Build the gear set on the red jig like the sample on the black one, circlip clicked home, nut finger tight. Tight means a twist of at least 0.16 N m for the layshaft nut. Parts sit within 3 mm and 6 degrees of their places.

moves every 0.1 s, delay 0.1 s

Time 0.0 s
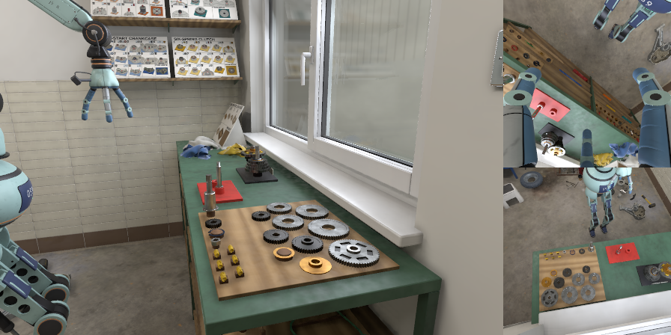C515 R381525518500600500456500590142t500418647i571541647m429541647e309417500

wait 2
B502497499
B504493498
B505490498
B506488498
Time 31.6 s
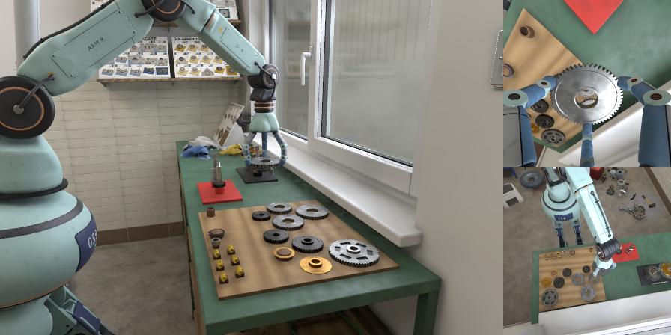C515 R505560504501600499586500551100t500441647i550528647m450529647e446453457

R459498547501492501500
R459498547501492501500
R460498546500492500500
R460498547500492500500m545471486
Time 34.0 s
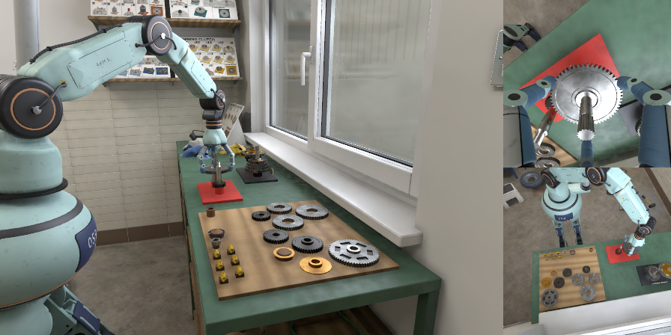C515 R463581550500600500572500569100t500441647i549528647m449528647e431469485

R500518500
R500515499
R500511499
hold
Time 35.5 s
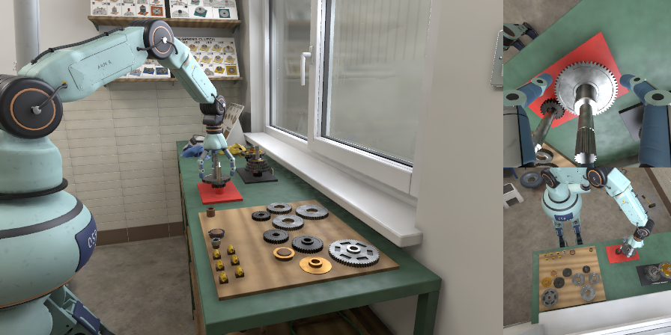C515 R463581549500600500572500569116t500433647i556532647m443532647e431471485

R505448495t500501500
R512456489500501500500
R527472477500503500500t500501500
R540488465499506501500
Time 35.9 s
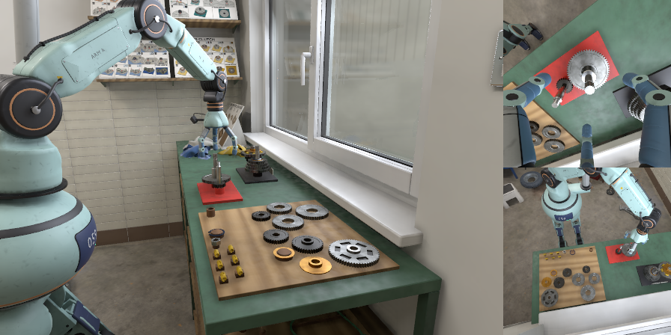C515 R470560544501600501573499568118t500433647i558533647m442533647e431457477

R547497460499508501500
R548500459500508500500
R549500457500509499500
R550500457500509499500
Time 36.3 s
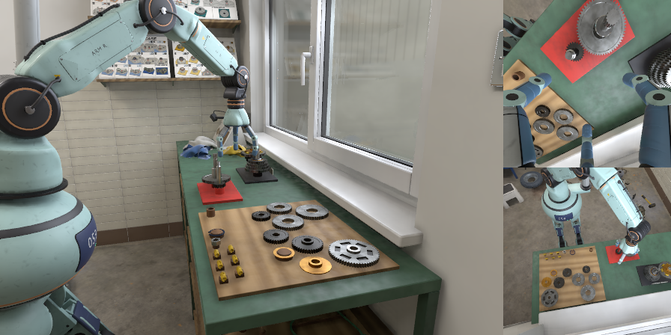C515 R488559529500600500580500560117t500433647i558533647m442533647e438457470

R549500458499509500500
R549501458499509500500
R548501458500509499500
R548502458500509499500
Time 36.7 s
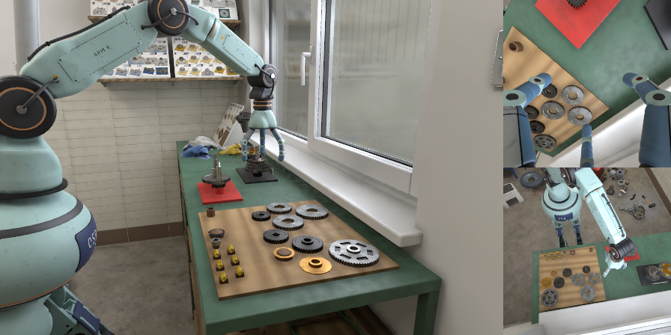C515 R513559508500600500589500546117t500433647i558533647m442533647e450461459

R549507458500509500500
R548514459499509500500
R544524462499509499500
R540534466500508499500
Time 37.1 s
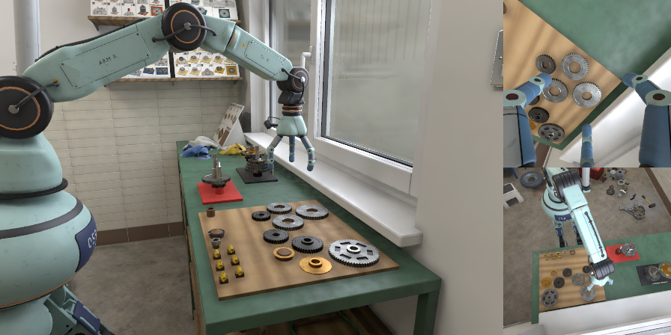C515 R534566491499600500594501534117t500433647i558533647m442533647e462474452

R530544474500506499500
R521550482
R511543492
R505531497500501499500
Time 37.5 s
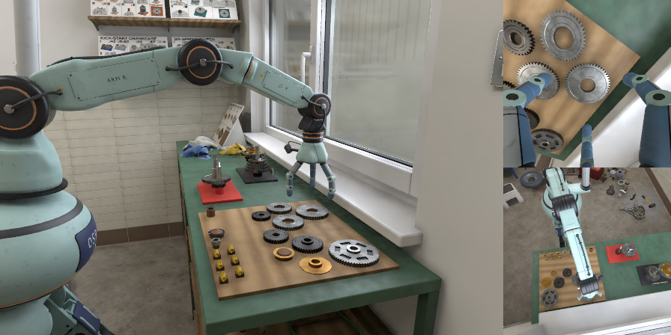C515 R544585482499600500596501528117t500433647i558533647m442533647e469492450

R501516499500503499500
R500505500500505499500
hold
R500500501500501500500
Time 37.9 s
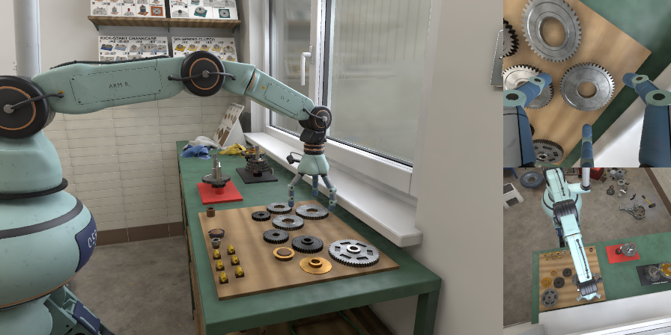C515 R545589482500600500597500524117t500433647i558533647m442533647e470495450

hold
hold
R500510500t500504500i497498500m503499500
R500519500t500509501i490494501m511494501
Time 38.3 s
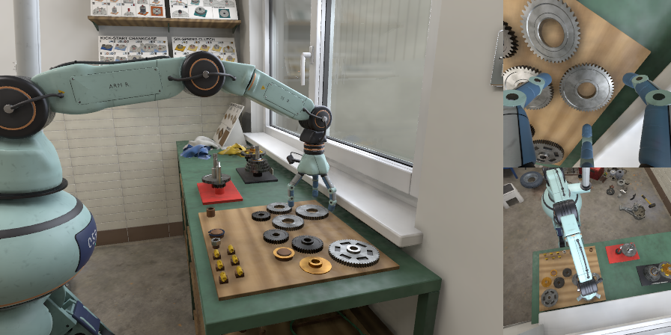C515 R545591482500600500597500523116t500434647i558533647m443533647e470496450

R501519500t500503500i497499500m503499500
R500512500t500509500i488493500m513493500
R500506500t500497499i503502499m497502499
hold
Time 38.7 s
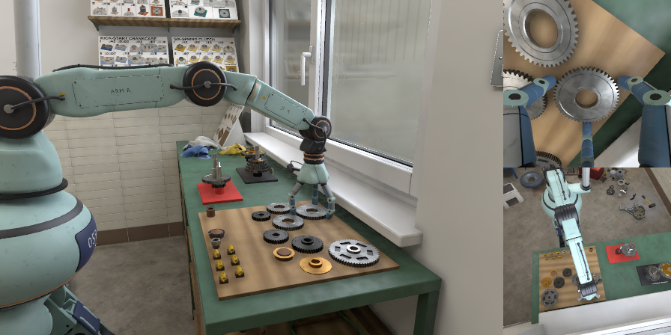C515 R545596482500600500597500523098t500442647i549528647m451528647e471501450

Ri507504499m493504499
Ri505503499m494503500
Rt500508500i496498500m505497500
Rt500516500i489494500m511494500
